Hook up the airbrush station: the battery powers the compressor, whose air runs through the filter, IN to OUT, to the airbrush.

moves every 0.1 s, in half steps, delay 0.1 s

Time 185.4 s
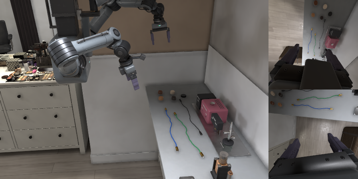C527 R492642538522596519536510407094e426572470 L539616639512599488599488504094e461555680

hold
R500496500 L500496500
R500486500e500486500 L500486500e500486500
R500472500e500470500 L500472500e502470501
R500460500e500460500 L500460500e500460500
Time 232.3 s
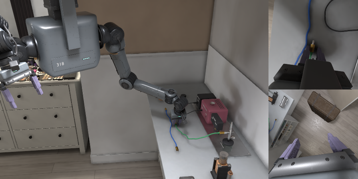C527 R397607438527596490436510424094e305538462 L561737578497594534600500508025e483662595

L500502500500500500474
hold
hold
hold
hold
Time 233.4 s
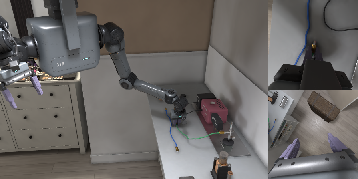C527 R397607438527596490436510424094e305538462 L561735577500594534600500501013e483662595

L523460485499534502500
L525464480499536502500
L527468474500536500500
L531474469500536500500e525494497
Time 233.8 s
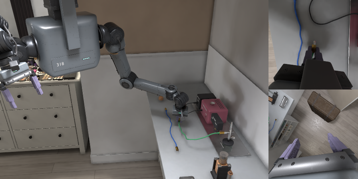C527 R397607438527596490436510424094e305538462 L566727573508594533597501475013e485662596

L534478468498536499500e530494494
L535482466498536499500
L532486467500536500500
L531488463500536500500
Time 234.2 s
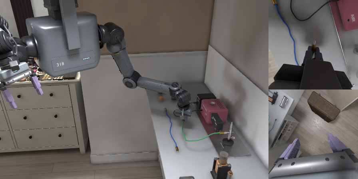C527 R397607438527596490436510424094e305538462 L574722566517594529586500449013e492660595

L533488464500536500500
L533492464499536502500
L534494462497536501500
L534494462498536499500
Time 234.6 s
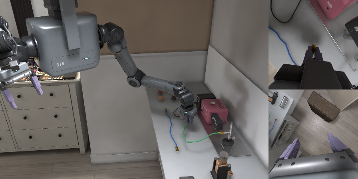C527 R397607438527596490436510424094e305538462 L581720558524594524569501427013e499658594

L535494464498536499500
L535494464500536500500
L537494465500536500500e545474500
L538494468498536499500
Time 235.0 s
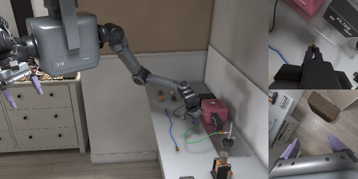C527 R397607438527596490436510424094e305538462 L588719551529594517549500413013e505655594

L539494470498536499500
L541496473500536500500
L543498478500536500500
L543498489500530500500
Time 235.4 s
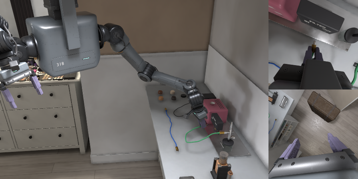C527 R397607438527596490436510424094e305538462 L598718543533594507519500402013e517647593

L537500497500520500500
L522500498498510499500
hold
L499500502
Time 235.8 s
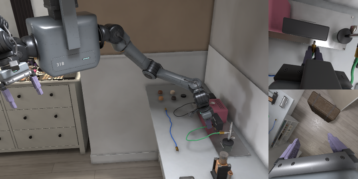C527 R397607438527596490436510424094e305538462 L605718542534594502506500400013e520644592

hold
hold
L505500498502500501500
L510500497
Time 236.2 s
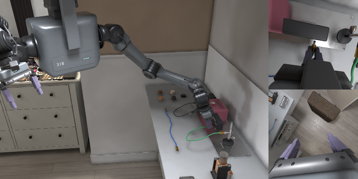C527 R397607438527596490436510424094e305538462 L605718543534594502506500400013e520644592

L515496499
L516498502501500498500
L521494502
L527492502500500494500
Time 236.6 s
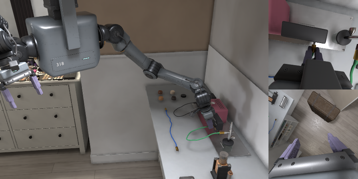C527 R397607438527596490436510424094e305538462 L606718542534594503506501400013e522643590

L532490501
L533486502499498491500
L540484502
L544482502499498491500
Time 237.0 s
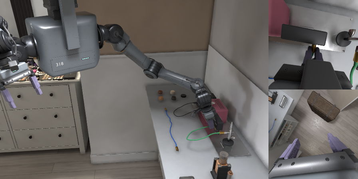C527 R396607438526596490436510424094e305538462 L608718542535594503506501400013e523642589

L538482502
hold
hold
L517490500498498495500
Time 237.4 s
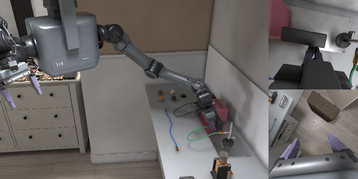C527 R396607438526596490436510424094e305538462 L609718542534594503506502400013e524641588

L500498500498498499500
L496500500
hold
hold
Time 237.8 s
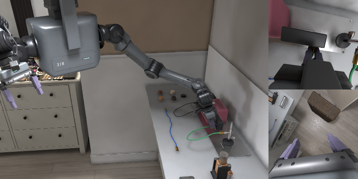C527 R398607438527596490436510424094e306538462 L609718542534594503506501400013e523642589

L497500501500500500511
hold
hold
hold
hold
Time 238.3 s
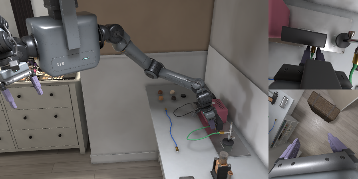C527 R397607438527596490436510424094e305538462 L609718543534594503506501400024e523642589

hold
L498498499500500500516
L490484498500504500500
L480472497500510500500
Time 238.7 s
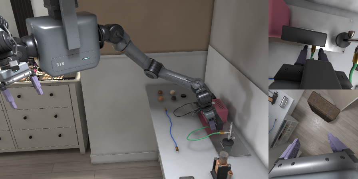C527 R397607438527596490436510424094e305538462 L608717542534594503506501400040e523643590

L471470493499520502500
L463476486499530502500
L458482482500536500500e492498531
L454490480500538500500
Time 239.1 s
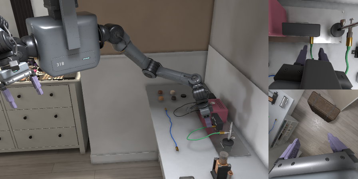C527 R397607438527596490436510424094e305538462 L600711539534594495484500401040e520643596

L454496480500536500500
L453500478499536502500
L453502478499536502500
L455502478500536500500
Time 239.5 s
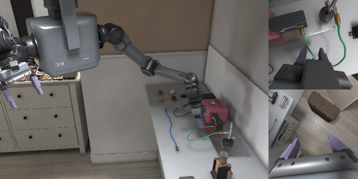C527 R397607438527596490436510424094e305538462 L589710535531594486457500410040e517643602

L453506478500538500500
L451508477499538502500
L453508478499536502500
L455510478500536500500
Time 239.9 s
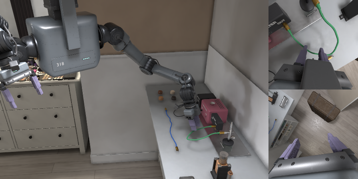C527 R397607438527596490436510424094e305538462 L579712530525594478433500425040e516643606

L453512478500536500500
L452514479500536500500
L455516478499536502500
L454518480499536502500
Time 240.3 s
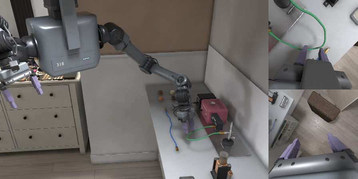C527 R397607438527596490436510424094e305538462 L568715525518594472415500447040e515643607

L456520481500536500500
L457524483500536500500
L462528483500536500500
L465532484500536500500
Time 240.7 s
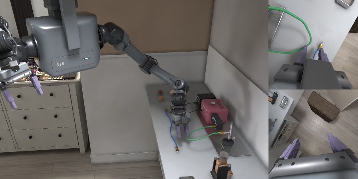C527 R397607438527596490436510424094e305538462 L560719521510594468405500469040e515643607

L466536487499536502500
L472536489499534502500
L485522494498522499500
hold
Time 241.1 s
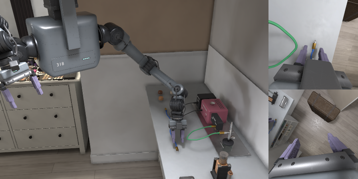C527 R397607438527596490436510424094e305538462 L553727518501594466400500496040e516643605

L499500502
L500500500
L500502500502500501488
L500514500
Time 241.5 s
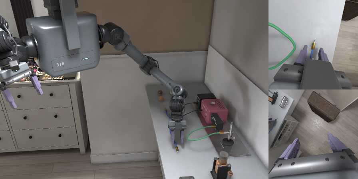C527 R397607438527596490436510424094e305538462 L553727519501594466400500496040e516643605

L501524498500498500500
L496532499
L496532499
L499532497
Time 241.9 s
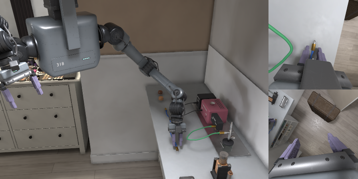C527 R397607438527596490436510424094e305538462 L553734518501594466400500495028e515645603

L500528500
L498516499
hold
hold
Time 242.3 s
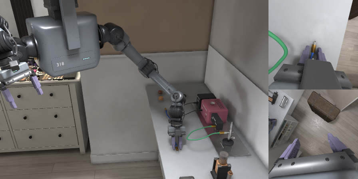C527 R397607438527596490436510424094e305538462 L553737518501594467400500495028e514646601

L500502500500500500472
hold
hold
hold
hold
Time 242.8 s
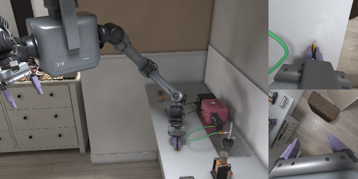C527 R397607438527596490436510424094e305538462 L553737518502594467400500495013e514646601

hold
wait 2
L501490515500488500500
L503478531500476500500
L507470543500470500500
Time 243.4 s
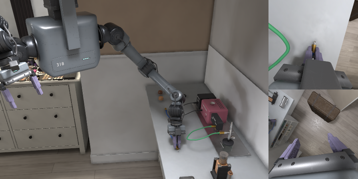C527 R397607438527596490436510424094e305538462 L553735522505594467401500486012e512645606

L508466546500466500500
L510466547500464500500
L514468548500462500500
L518468548500462500500
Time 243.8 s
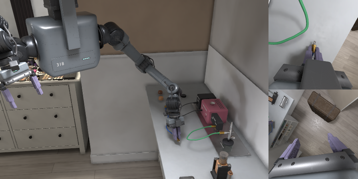C527 R397607438527596490436510424094e305538462 L555728531512594469407500463012e509643614

L521470547500464500500
L526472544500464500500
L531474542500464500500
L536476540500464500500
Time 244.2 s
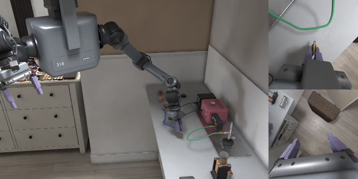C527 R397607438527596490436510424094e305538462 L561721542522594474423500436012e504641622

L541480537500464500500
L548484531500464500500
L554490527501464498500
L556494522503464499500
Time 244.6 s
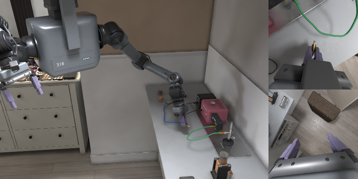C527 R397607438527596490436510424094e305538462 L572717550528594481444500417012e504641621

L557496518502464501500
L560496517500464500500
L558498516500464500500
L556500515501462498500
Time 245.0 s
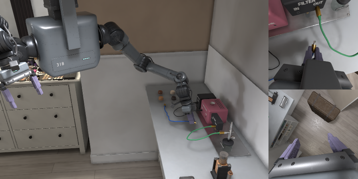C527 R397607438527596490436510424094e305538462 L584717554532594490469500405012e508644614

L557500513501464498500
L557502513500464500500
L556502511500464500500
L550504509501472498500
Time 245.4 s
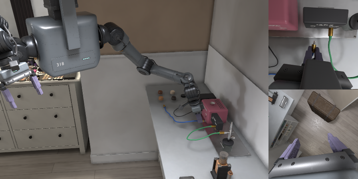C527 R397607438527596490436510424094e305538462 L596717556534594498494500400013e512645608

L540504507501480498500
L524502505500488500500
hold
L500500500
